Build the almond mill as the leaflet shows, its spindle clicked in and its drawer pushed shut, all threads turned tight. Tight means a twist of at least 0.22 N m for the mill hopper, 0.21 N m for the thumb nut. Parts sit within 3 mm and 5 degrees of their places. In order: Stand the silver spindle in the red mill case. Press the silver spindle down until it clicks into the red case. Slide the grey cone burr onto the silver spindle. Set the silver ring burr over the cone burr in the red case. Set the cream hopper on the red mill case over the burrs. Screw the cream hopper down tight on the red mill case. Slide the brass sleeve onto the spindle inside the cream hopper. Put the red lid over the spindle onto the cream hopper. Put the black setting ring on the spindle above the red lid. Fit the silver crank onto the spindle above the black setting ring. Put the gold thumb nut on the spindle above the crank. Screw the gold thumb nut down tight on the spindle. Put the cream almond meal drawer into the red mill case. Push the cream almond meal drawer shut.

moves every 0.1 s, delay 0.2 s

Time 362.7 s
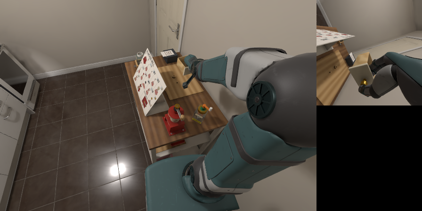C555 R547618390533584544462469587029t516524625i524566625m506569625e542530271 E493555

B498500521
B498500526
B497500531
R499500500 B497500537
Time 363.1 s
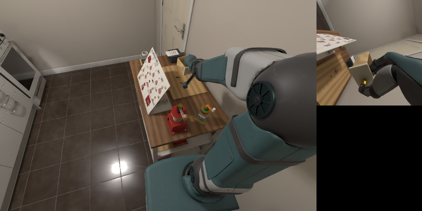C555 R547618390533584544462469587029t516524625i524566625m506569625e542530271 E493555

B496500543
B496500547
B496500552
B495500556
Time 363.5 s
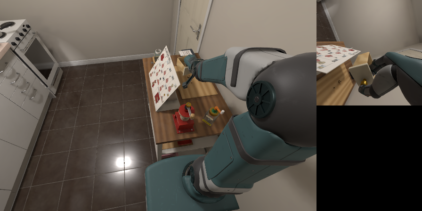C555 R547618390533584544461469587029t516524625i524566625m506569625e542530271 E493555

R499499500500500500500 B495500561
B494500565
B494500569
B494500572
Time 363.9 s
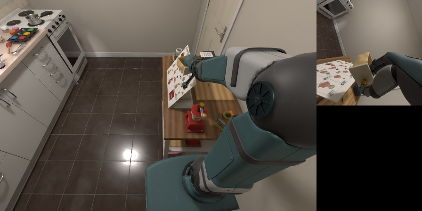C555 R547618390533584544461469587029t516524625i524566625m506569625e542530271 E493555

B494500575
B493499577
B493499580
B493499582
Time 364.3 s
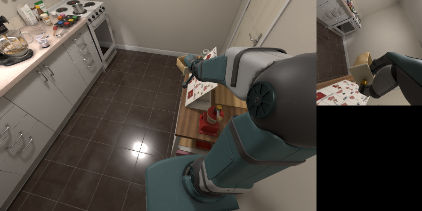C555 R547618390533584544461469587029t516524625i524566625m506569625e542530271 E493555

B493499583
B492499584
B492499585
B493499585
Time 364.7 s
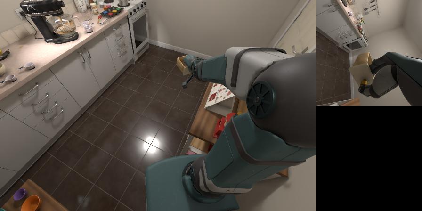C555 R547618390533584544461469587029t516524625i524566625m506569625e542530271 E493555

R499500500 B493499585
B493499585
B493499583
B493499582
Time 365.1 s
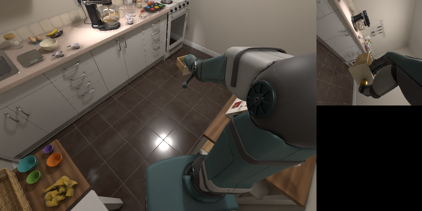C555 R547618390533584544461469587029t516524625i524566625m506569625e543530272 E493555

B493499580
Rt502516496i499493498 B493499578
B493499575
B494499572
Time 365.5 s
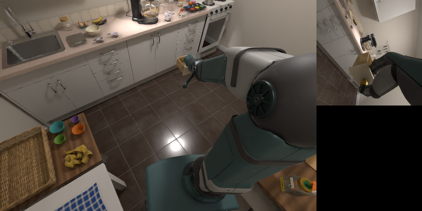C555 R547618390533584544461469587029t516524625i524566625m506569625e543530272 E493555

B495499568
B495499565
R500500500 B495500562
B495500558
